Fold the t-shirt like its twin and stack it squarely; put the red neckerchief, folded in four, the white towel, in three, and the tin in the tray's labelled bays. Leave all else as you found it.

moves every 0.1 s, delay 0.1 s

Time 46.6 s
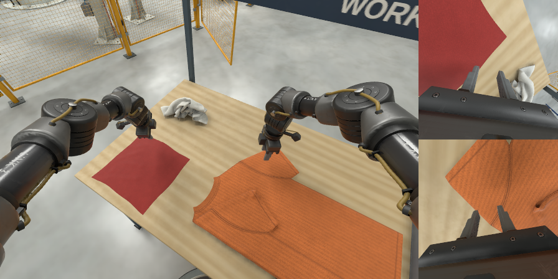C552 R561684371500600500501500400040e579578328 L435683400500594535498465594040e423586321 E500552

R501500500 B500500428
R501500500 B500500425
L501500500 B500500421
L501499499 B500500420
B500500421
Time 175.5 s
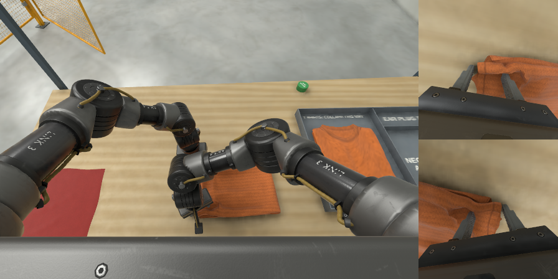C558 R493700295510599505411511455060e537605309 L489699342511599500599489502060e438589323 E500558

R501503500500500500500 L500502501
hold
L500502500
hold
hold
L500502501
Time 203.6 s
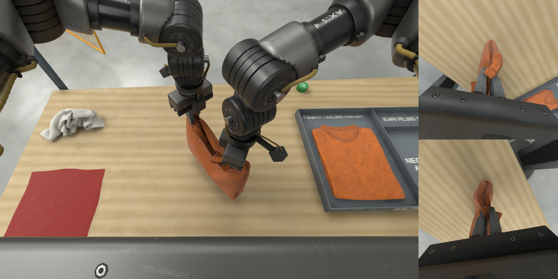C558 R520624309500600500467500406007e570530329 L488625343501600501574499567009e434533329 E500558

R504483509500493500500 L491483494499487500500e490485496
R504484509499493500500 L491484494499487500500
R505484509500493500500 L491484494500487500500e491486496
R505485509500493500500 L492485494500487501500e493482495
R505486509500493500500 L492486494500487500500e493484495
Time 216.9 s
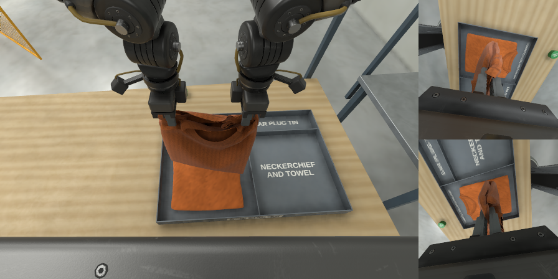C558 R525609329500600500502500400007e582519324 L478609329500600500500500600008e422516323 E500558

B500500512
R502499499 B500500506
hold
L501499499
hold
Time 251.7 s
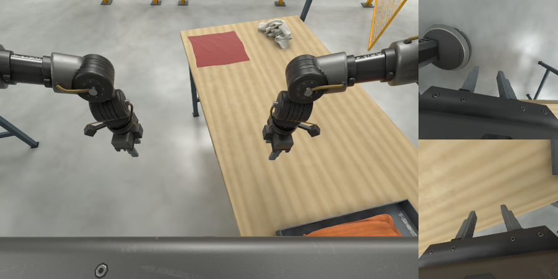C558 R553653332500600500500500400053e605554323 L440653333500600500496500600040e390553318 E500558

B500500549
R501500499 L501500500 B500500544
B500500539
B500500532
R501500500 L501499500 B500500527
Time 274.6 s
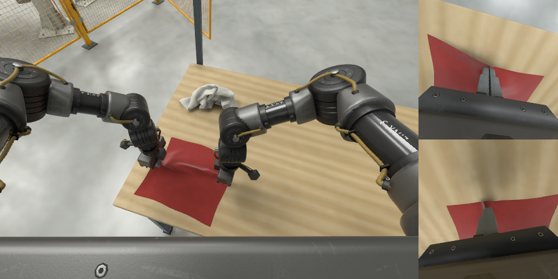C558 R518681319500600500470500405000e570581326 L453683333500600500530500595001e406575322 E500558

R506500517
R506502517
R506503516
R506506514
R505509511
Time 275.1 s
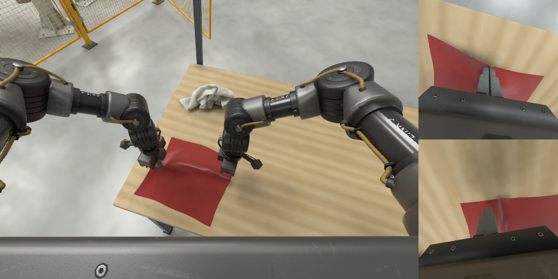C558 R521682328500600500470500405000e572580326 L453683333500600500530500595001e406575322 E500558

R503512508
R502512506
R501510504
R501507502
R500505501
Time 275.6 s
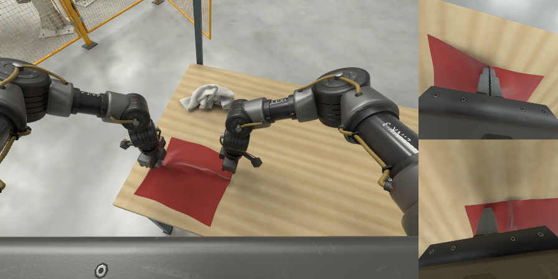C558 R522687331500600500470500405000e572583325 L453683333500600500530500595001e406575322 E500558

hold
R500500500
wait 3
R500500502
R501500503
R501500505
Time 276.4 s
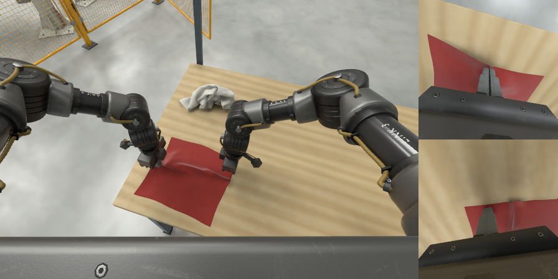C558 R522688331500600500470500405000e572584325 L453683333500600500530500595001e406575322 E500558

R502500506
R502500508
R502500509e498495502
R502500510
R503500510
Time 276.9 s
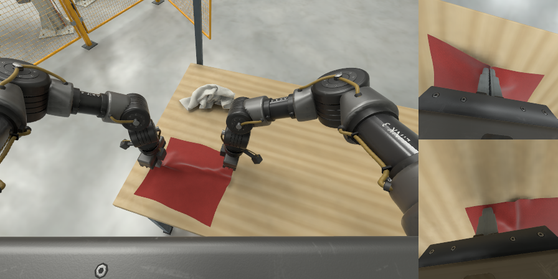C558 R523688335500600500470500405000e571582326 L453683333500600500530500595001e406575322 E500558

R503500508
R502500507
R501500505
R501500504
hold
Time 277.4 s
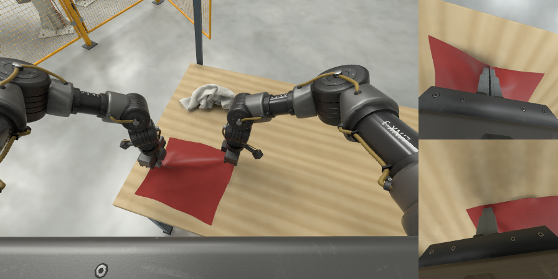C558 R524688339500600500470500405000e571582326 L453683333500600500530500595001e406575322 E500558

hold
hold
R500497500
R500493499
R499489497
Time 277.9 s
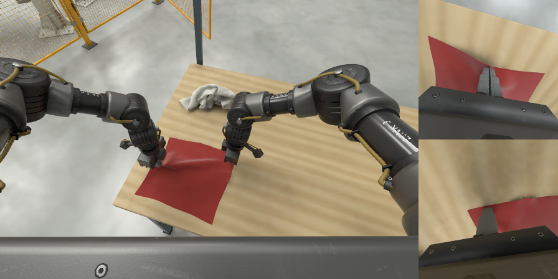C558 R524686339500600500470500405000e572581326 L453683333500600500530500595001e406575322 E500558

R498488494500500500510
R497488489500500500509
R495489485500500500517
R494492482
R493494479499500500519
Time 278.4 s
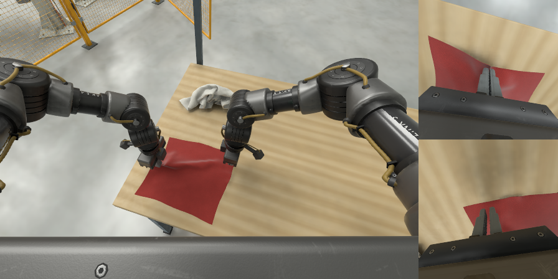C558 R522681332500600500470500405022e573578327 L453683333500600500530500595001e406575322 E500558

R492495478
R492495478500500500509
R492495478e494498501
R492495478500500500507
R493496481
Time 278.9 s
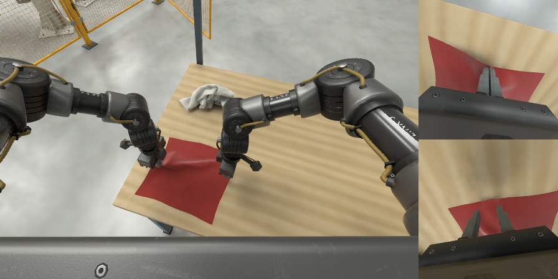C558 R518678322500600500470500405043e571578327 L453683333500600500530500595001e406575322 E500558

R494497483499500500503
R496497487
R497498491
hold
hold
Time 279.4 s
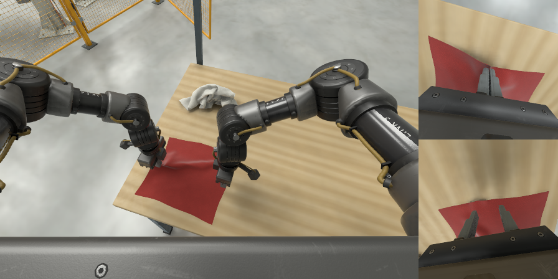C558 R516677316500600500469500405046e569579327 L453683333500600500530500595001e406575322 E500558

hold
R499502500
R499504500500501500500
R498507500501502500500
R497509500501503500500
R497512500500503500500
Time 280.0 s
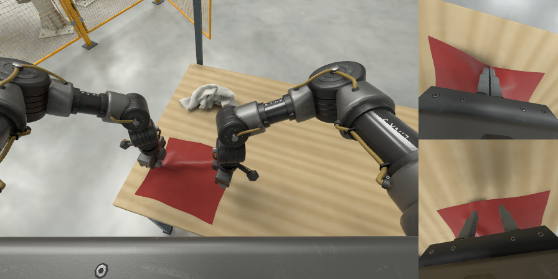C558 R515679316500600500468500405046e568581326 L453683333500600500530500595001e406575322 E500558

R498513501500503500500
R499512500
R499510500
R499508500
R500506500
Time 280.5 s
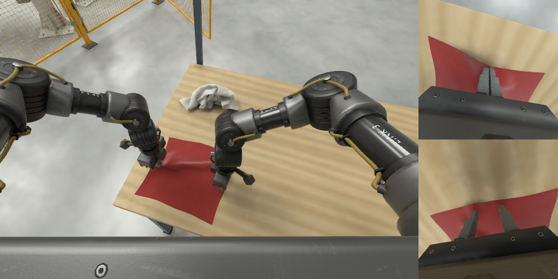C558 R514685316500600500465500406046e566586325 L453683333500600500530500595001e406575322 E500558

hold
hold
R500500500
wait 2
R500501500
R500502500
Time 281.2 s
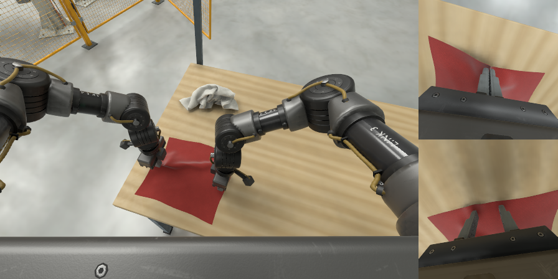C558 R514687316500600500465500406046e567586324 L453683333500600500530500595001e406575322 E500558

R500503500
R500503500
R500503500
R500503500
R500503499
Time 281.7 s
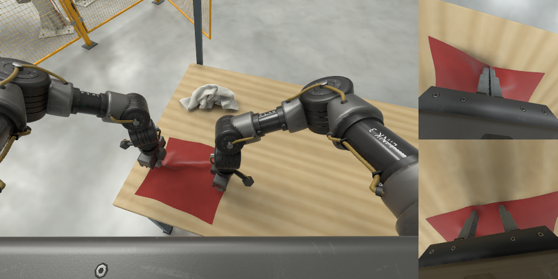C558 R514688316500600500465500406046e566587324 L453683333500600500530500595001e406575322 E500558

hold
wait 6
R500503500500500500490
R500503500500500500490
R500503500500500500490
R500503500500500500490
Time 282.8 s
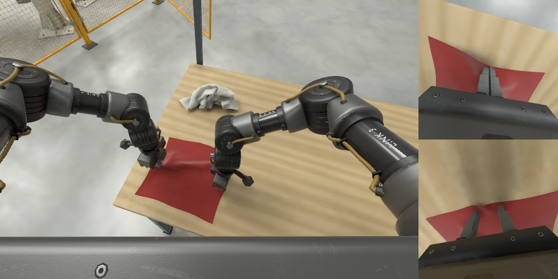C558 R514688316500600500465500406036e566587324 L453683333500600500530500595001e406575323 E500558

R500503500500500500504
hold
hold
hold
R501503499500500500492
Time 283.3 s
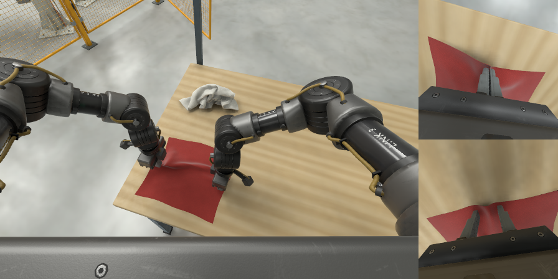C558 R514688316500600500465500407040e566587324 L453683333500600500530500595001e406575322 E500558

hold
R501503499500500500492
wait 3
R501503500500500500495
hold
hold
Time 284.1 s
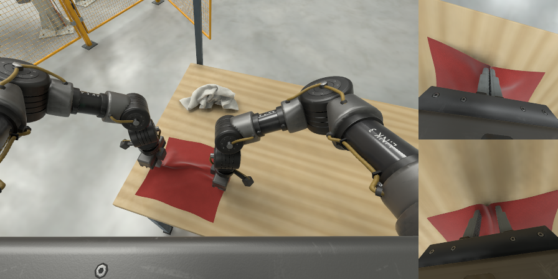C558 R514688316500600500464500407028e566587324 L453683333500600500530500595001e406575322 E500558

hold
R500503500500500500493
hold
hold
hold
R501504500500500500495
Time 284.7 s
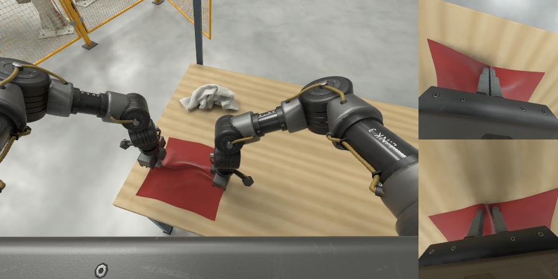C558 R514688316500600500464500407021e566587324 L453683333500600500530500595001e406575322 E500558

hold
R501503499
hold
R501503500500500500493
hold
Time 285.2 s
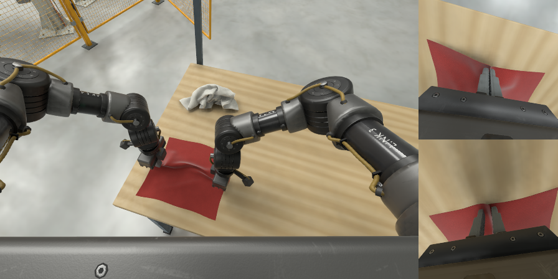C558 R514688316500600500464500407009e566587324 L453683333500600500530500595001e406575322 E500558

hold
hold
R501503500500500500497
hold
R501504500500500500504
hold
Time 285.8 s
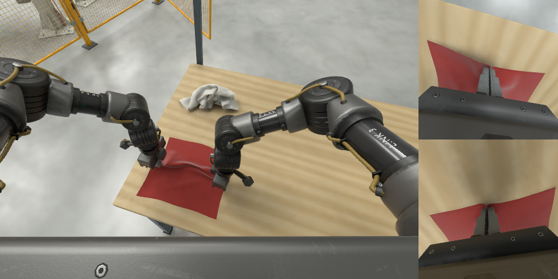C558 R514688316500600500464500407004e566588324 L453683333500600500530500595001e406575323 E500558

R501503500500500500495
hold
hold
hold
hold
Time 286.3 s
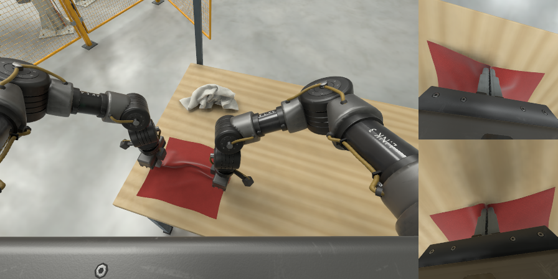C558 R514688316500600500464500407002e566588324 L453683333500600500530500595001e406575323 E500558

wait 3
R501504500
hold
hold
R501500500500499500500 L500498501
R501496500 L500494501
R501490500500498500500 L500490501500499500500
R501484499500498500500 L500487500
R501479499500497499500 L500485499500499500500
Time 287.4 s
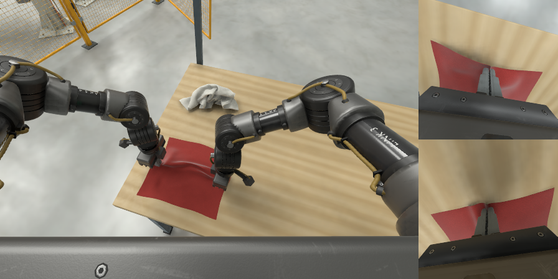C558 R514685316500600500466500406002e567585325 L453680333500600500529500596001e405573322 E500558

R501476499500497499500 L500482500500499500500
R501475500500497500500 L500481501
R502476500500497500500 L500481501500499500500
R503476500500496500500 L500481500500498500500
R502475500499496500500e502478506 L501480499
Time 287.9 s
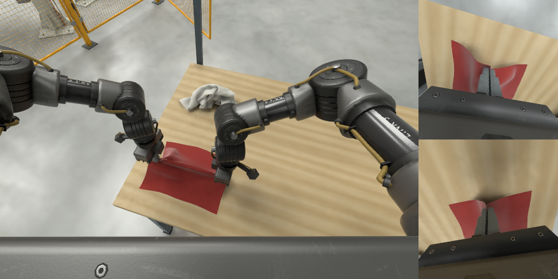C558 R515671316500600501472501404002e569577328 L453670333500600500527500596001e403566323 E500558

R503476501499497500500e503476506 L501478497499498500500
R504476502500497499500e501473506 L502477497499497500500
R505476503500497499500e500472505 L503476496500496501500
R506476503500497500500e502472504 L504476496500497501500
R506476503500497500500 L504476496500497500500
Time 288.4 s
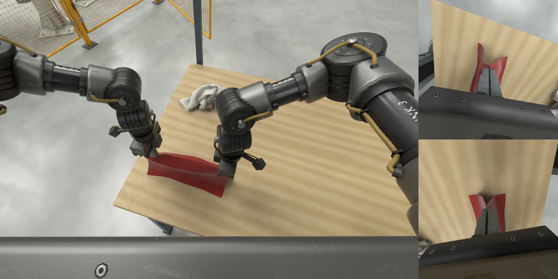C558 R517660317500600500477500403002e570563330 L454659332500600500523500597001e402559324 E500558

R507477503500496500500 L505477495500496500500
R509481504499495500500 L507481493500495500500
R512486505499493500500 L511486490499494500500e509488504
R516491506500492500500 L515491488499492500500e513493505
R518494506500491500500 L518494486500491500500
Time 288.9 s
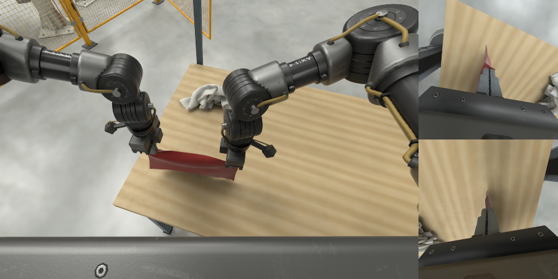C558 R522650319500600500486500401002e576555331 L458649328500600500514500599001e405552325 E500558

R520495507500490499500 L520495485500490500500
R520496507500490499500 L519496484500490500500
R519496507500490500500 L519496484500490500500
R519496507500490500500 L519497484500490500500
R519496507500490500500 L520497484500490500500e525494506
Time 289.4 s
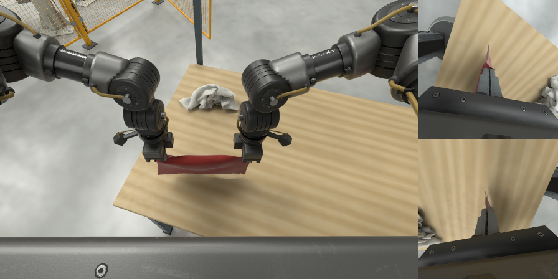C558 R532648323500600500504500400002e586552329 L468647320500600500496500600001e414553328 E500558

R519497507500490500500 L520497484500490500500e528488506
R518499507500490500500 L519498485499490500500
R516501506500490500500 L520500485499491500500
R514502506500491500500 L520502485500491500500
R513501506500491500500 L520502486500491500500
